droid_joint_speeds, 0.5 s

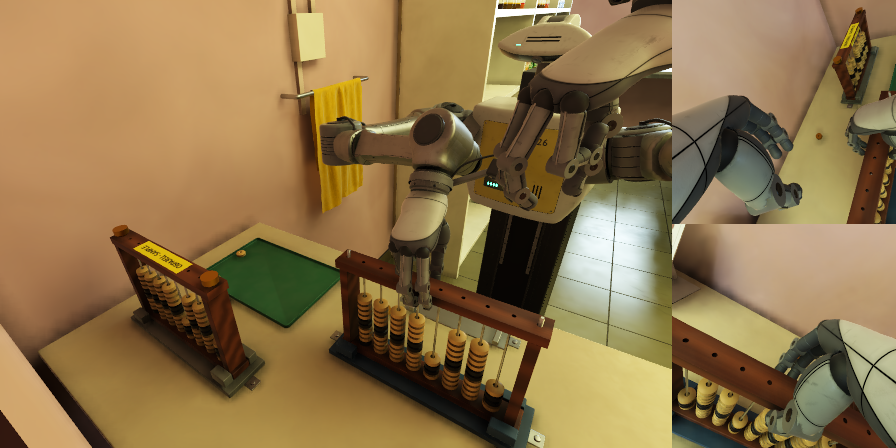R joints 89 32 -65 101 59 -83 82, 679 83 219, 0 15 -99, 99 14 2, 41, tips 14 20 134, 26 78 136, 6 78 136, -11 47 60. L joints 97 58 -47 85 91 -91 21, 702 210 433, 0 0 -100, -87 50 0, 40, tips 14 -23 134, 26 -79 135, 6 -79 135, -10 -44 71. Torso joints 595. Base. Camera 1056 291 577, -59 -64 -49, -71 70 -6

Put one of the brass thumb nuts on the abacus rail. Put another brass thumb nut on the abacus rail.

[0.18, 0.00, 0.13, -0.12, 0.19, -0.11, -0.11, 0.54, 0.000, 0.001, 0.001, 0.000, 0.004, -0.001, 0.000, 0.002, -0.002, 0.000, -0.005, 0.019, 0.00, 0.00, 0.00, 0.00, 0.00, 0.00, 0.00, 0.61, 0.000, 0.000, 0.000, 0.000, 0.000, 0.000, 0.000, 0.000, 0.000, 0.000, 0.000, 0.000, 0.000, 0.000, 0.000, 0.000]
